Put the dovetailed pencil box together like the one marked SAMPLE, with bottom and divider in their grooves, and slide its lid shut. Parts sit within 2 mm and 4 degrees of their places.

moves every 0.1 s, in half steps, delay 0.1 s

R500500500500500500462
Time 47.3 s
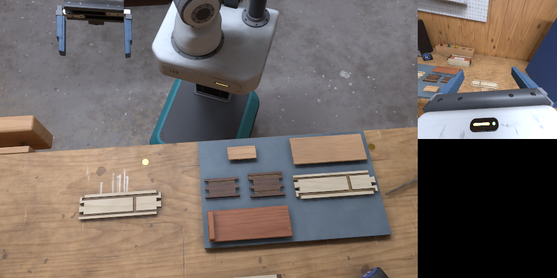C566 R443640355508520402403477488110e515583440

R505504496500496503500
R511510491501492508500
R520520482503482517500
R532532474506472526500
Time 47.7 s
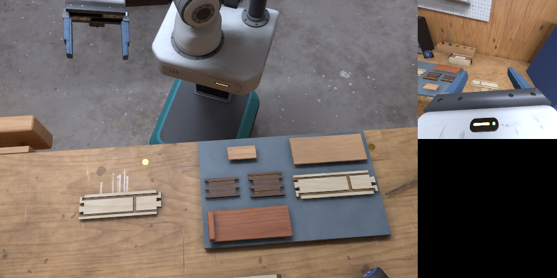C566 R445641354510521403405473484088e514583440

R498500499500500500500
hold
R499496502500502500500
hold
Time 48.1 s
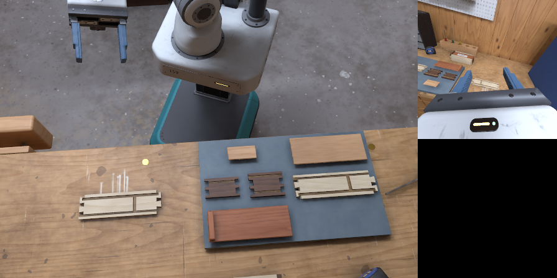C566 R446642353513522403406471481072e512582440

hold
hold
R496500499501498506500
R494508495501494513500
R498524486502484521500
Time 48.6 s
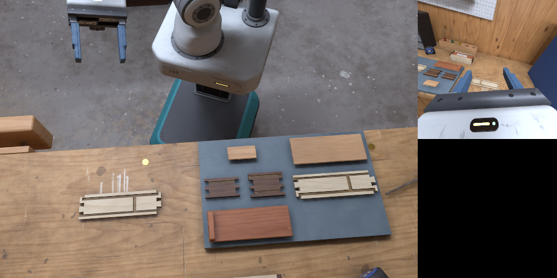C566 R445642353513522403406471481072e512582440

R508538476505474531500
R527544466502462541500
R545546461500452547500
R555546461496446549500
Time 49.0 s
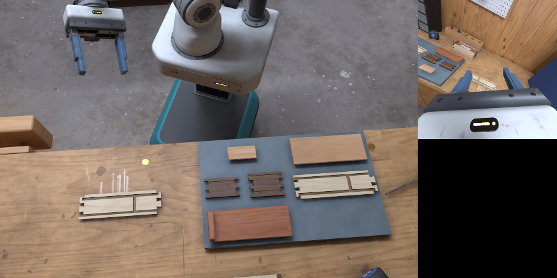C566 R447649349523528407419452465072e502580437

R560544462494444550500
R562542466489444549500
R560540469485444548500
R554536473480444548500
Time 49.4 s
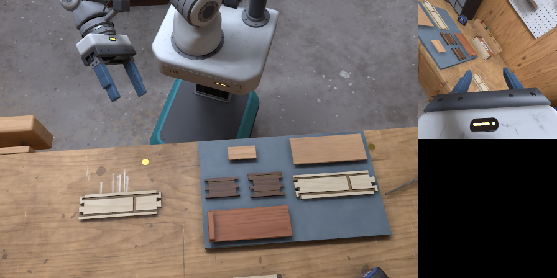C566 R459658341546537419459428444072e491579432

R549534474479444546500
R542534476477446545500
R535534476475446541500
R532532476472448539500
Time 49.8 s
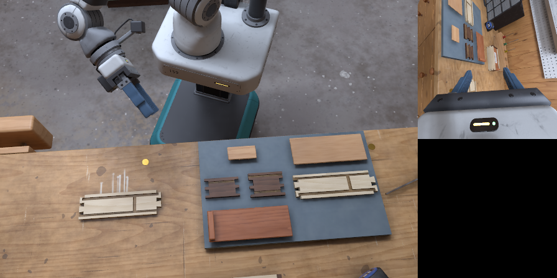C566 R469666335561544434508414450072e483579424

R529532477470448538500
R531532478469446536500
R531532478467446535500
R529532477466446533500
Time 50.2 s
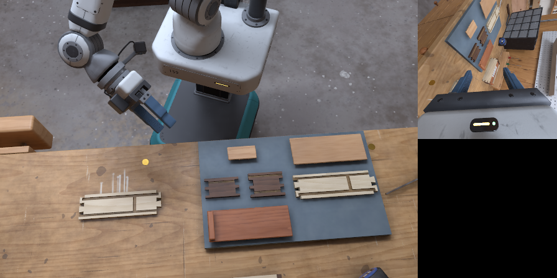C566 R476673330570550450546414479072e477581414

R528532478465446531500
R528532478464446529500
R529532477464444526500
R529532477464444526500
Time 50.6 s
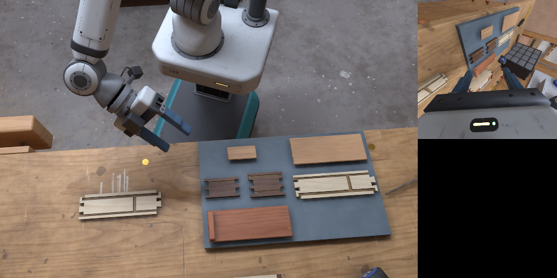C566 R482679325575556465565427521072e474584405

R530534475462444525500
R530534475462444522500
R530534475461442519500
R529536474463442517500
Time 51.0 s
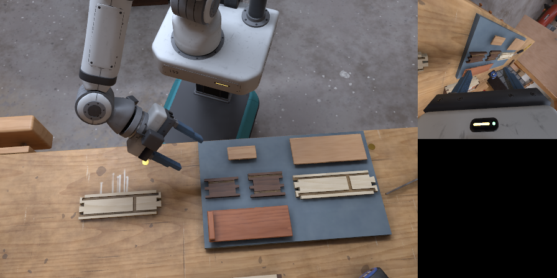C566 R488686320576562480558449564072e472587394

R532536474462442515500
R534538470462442512500
R534540467462442512500
R532540469466446510500
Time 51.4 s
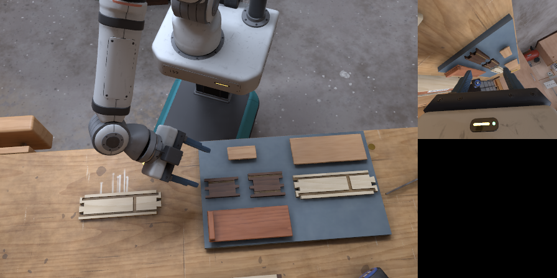C566 R494694315575566494529476593072e473593383

R530534472473454507500
R522526479479468505500
R515516486486480502500
R506506495492490501500
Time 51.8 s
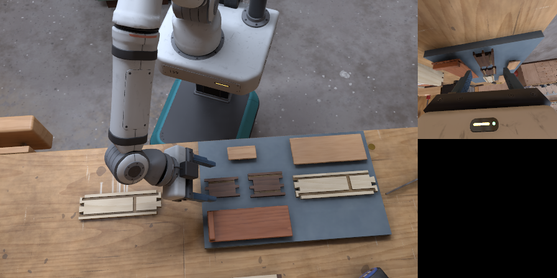C566 R500701309571570505497497600072e475598374

R501502498
R500500500
hold
hold
hold
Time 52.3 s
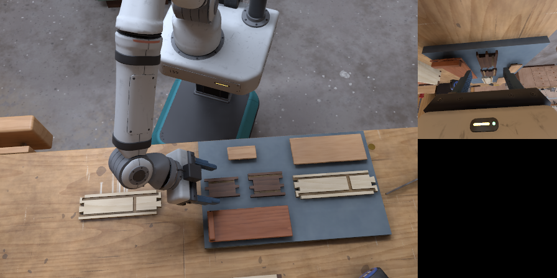C566 R501702308570571505493500600072e476599373

hold
R506508502
R512518504
R519526504503502500500
R521528505
R516526505
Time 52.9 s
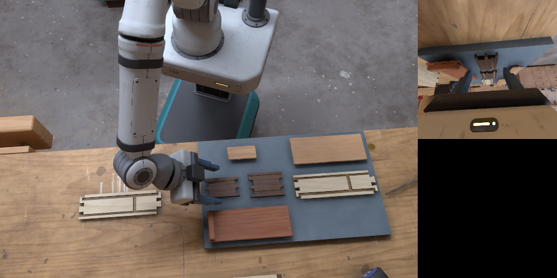C566 R503705308570571505493500600072e477600371

R510518503
R506512502
R504508501
R503506500
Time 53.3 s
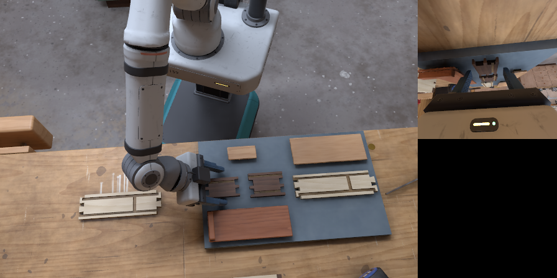C566 R506710309571571505494499600072e477601369

hold
R500500500
R500498500498500499460
R500498500498500499460
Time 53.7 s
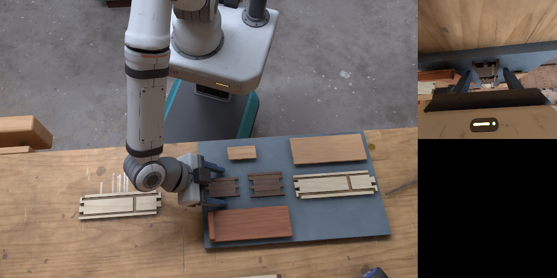C566 R506711309571571505494499600072e477601369

R499500502500500500460
R500500500500500500460
R500498500500500500460
R500498500500500500460
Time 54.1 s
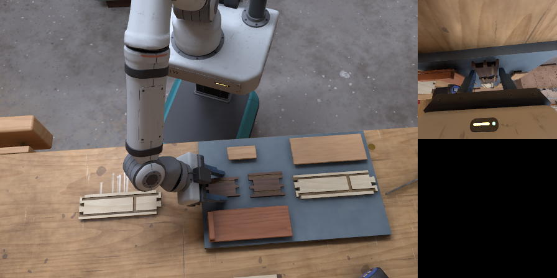C566 R506710309571570505494500600049e477601369

R500500500500500500490
R500500500500500500490
R500500500500500500490
hold
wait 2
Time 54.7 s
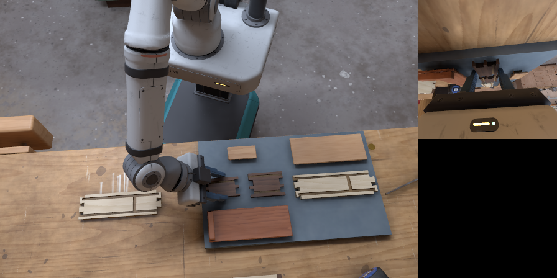C566 R506710309571570505494500600047e477601369

hold
R499490502499500502500
R497480500499498504500
R486466499499496514500
R470454498498492526500
R442446495497492542500
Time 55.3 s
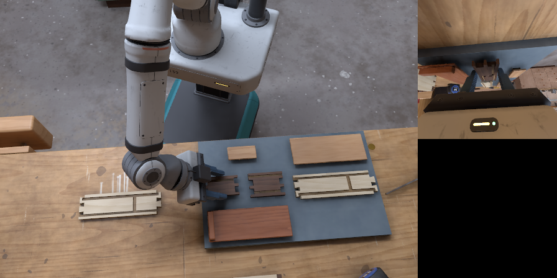C566 R505707309568573505492500600047e478599371

R417444492494492555500
R391452487495498565500
R372462486495502571500
R359470484495508571500
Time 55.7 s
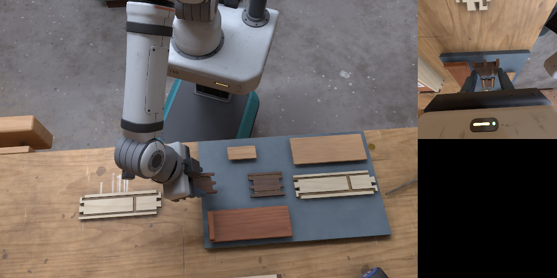C566 R489696308537593506488499599047e481592382

R353476482495510571500
R350484482495510568500
R347490483495510568500
R349500484493508567500
